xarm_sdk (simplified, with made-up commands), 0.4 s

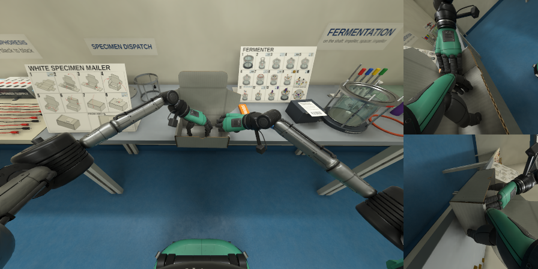R 591 -129 850, 66 -7 -75, 4 100 -6, 12, tips 16 54 122, 21 82 125, 4 81 124, -12 85 122, -27 87 110. L 568 13 837, 7 -1 -100, -7 100 -1, 59, tips 15 -9 124, 21 -82 125, 4 -84 126, -12 -85 122, -27 -84 111. Base. Head 0 40. Camera 135 -2 1297, 68 0 -73, 0 -100 0
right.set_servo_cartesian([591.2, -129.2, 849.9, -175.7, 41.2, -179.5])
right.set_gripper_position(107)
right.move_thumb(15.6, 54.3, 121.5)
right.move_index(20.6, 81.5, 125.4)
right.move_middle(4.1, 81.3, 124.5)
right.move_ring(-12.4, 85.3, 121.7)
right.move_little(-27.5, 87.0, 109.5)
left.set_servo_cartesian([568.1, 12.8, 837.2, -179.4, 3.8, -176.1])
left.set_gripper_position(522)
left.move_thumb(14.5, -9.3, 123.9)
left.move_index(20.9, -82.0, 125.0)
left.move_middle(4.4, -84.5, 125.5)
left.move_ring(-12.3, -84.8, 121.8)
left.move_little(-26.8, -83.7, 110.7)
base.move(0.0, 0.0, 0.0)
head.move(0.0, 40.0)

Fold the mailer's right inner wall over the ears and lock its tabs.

right.set_servo_cartesian([591.4, -122.3, 848.7, -176.1, 41.3, -179.1])
right.set_gripper_position(0)
right.move_thumb(19.5, 82.3, 104.5)
right.move_index(20.6, 66.5, 123.2)
right.move_middle(4.1, 80.0, 124.3)
right.move_ring(-12.4, 82.3, 121.6)
right.move_little(-27.4, 85.7, 109.6)
left.set_servo_cartesian([567.9, 14.9, 825.0, -178.8, 3.4, -176.2])
left.set_gripper_position(518)
left.move_thumb(14.7, -10.6, 124.3)
left.move_index(21.0, -83.3, 125.8)
left.move_middle(4.4, -84.7, 125.6)
left.move_ring(-12.3, -85.2, 121.9)
left.move_little(-27.2, -87.5, 109.2)
base.move(0.0, -0.1, 0.0)
